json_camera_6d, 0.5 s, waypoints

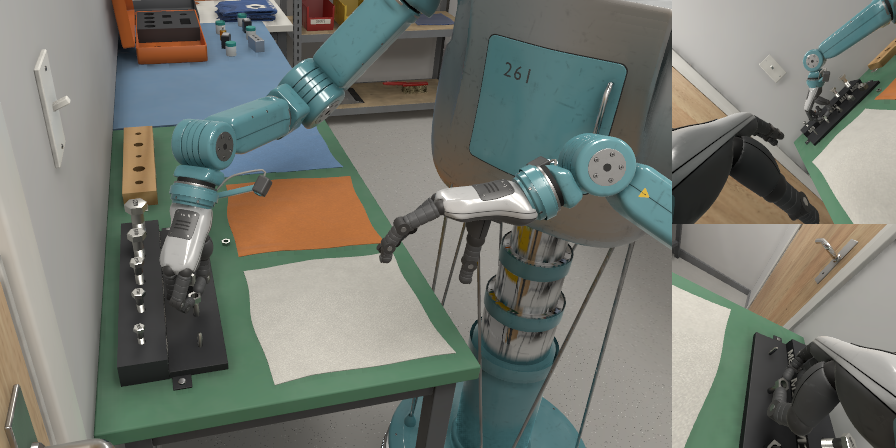R -201 110 894, -4 84 54, -26 51 -82, 4, tips 18 32 107, 18 60 108, 7 44 65. L 112 46 775, -45 79 42, 88 30 36, 96, tips 15 12 123, 21 -106 124, 4 -106 125. Base. Camera 1430, 4 -85 -53
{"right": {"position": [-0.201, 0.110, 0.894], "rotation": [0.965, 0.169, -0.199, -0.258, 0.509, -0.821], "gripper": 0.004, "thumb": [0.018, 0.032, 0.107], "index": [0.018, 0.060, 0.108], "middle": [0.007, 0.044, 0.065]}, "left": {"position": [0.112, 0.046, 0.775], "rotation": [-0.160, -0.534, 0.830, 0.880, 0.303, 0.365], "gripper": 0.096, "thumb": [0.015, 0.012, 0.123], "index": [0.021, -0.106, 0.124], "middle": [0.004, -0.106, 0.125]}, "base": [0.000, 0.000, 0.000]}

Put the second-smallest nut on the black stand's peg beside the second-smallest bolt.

{"right": {"position": [-0.201, 0.115, 0.897], "rotation": [0.965, 0.169, -0.198, -0.258, 0.509, -0.821], "gripper": 0.000, "thumb": [0.019, 0.035, 0.106], "index": [0.019, 0.056, 0.106], "middle": [0.007, 0.044, 0.064]}, "left": {"position": [0.112, 0.046, 0.775], "rotation": [-0.160, -0.534, 0.830, 0.880, 0.303, 0.365], "gripper": 0.096, "thumb": [0.015, 0.012, 0.123], "index": [0.021, -0.106, 0.124], "middle": [0.004, -0.106, 0.125]}, "base": [-0.001, 0.000, 0.000]}
